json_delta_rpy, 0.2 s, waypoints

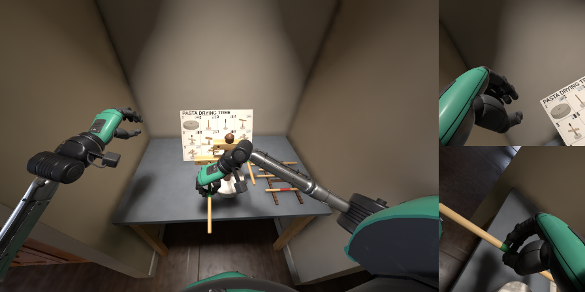R 378 -62 186, 2 -1 -100, 20 98 -1, 7, tips 15 36 124, 24 58 125, 6 58 125, -10 42 56, -22 42 51. L 547 134 402, 68 -39 -63, -60 19 -77, 20, tips 15 -30 125, 21 -64 125, 4 -64 125, -12 -65 122, -28 -67 109. Base. Head -15 40. Camera 93 -21 672, 72 -19 -67, -25 -97 1

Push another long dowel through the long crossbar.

{"right": {"position": {"x": 10.0, "y": -1.5, "z": 0.2}, "grip": 0.00, "thumb": {"thumb_x": 0.9, "thumb_y": 9.7, "thumb_z": -3.3}, "index": {"index_x": -1.0, "index_y": -5.6, "index_z": -1.8}, "middle": {"middle_x": -0.3, "middle_y": -4.7, "middle_z": -2.0}, "ring": {"ring_x": -0.1, "ring_y": 0.2, "ring_z": -0.3}, "little": {"little_x": 0.7, "little_y": -0.9, "little_z": 0.7}}, "left": {"position": {"x": 0.2, "y": 0.0, "z": -0.1}, "grip": 0.21, "thumb": {"thumb_x": 0.1, "thumb_y": 0.8, "thumb_z": 0.3}, "index": {"index_x": 0.0, "index_y": -0.6, "index_z": 0.4}, "middle": {"middle_x": 0.0, "middle_y": -0.1, "middle_z": 0.1}, "little": {"little_x": 0.1, "little_y": -0.5, "little_z": -0.1}}}
